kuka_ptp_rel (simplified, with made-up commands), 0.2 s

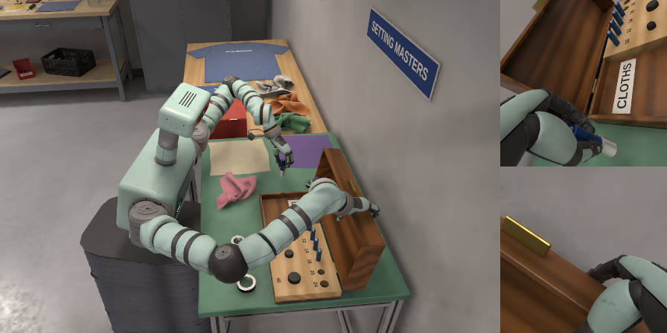R joints 105 57 -63 78 -113 67 -160, 690 -97 1047, 7 34 -94, 95 26 16, 81, tips 13 -10 103, 17 90 104, 3 90 105. L joints 88 99 -53 137 108 -72 60, 448 218 970, 0 0 -100, -89 46 0, 7, tips 13 -31 104, 17 -51 105, 4 -50 105. Torso joints 141. Base. Camera 539 -955 1847, -14 79 -60, 99 16 -2

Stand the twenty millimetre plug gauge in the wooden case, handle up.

R: PTP_REL {A1 1.19, A2 -1.14, A3 -0.10, A4 -2.60, A5 0.70, A6 0.78, A7 -1.69}
L: PTP_REL {A1 5.47, A2 -8.22, A3 -4.33, A4 -0.51, A5 -3.43, A6 -4.82, A7 9.13}
L: GRIP(0.0)
SET_torso({t1 0.9})
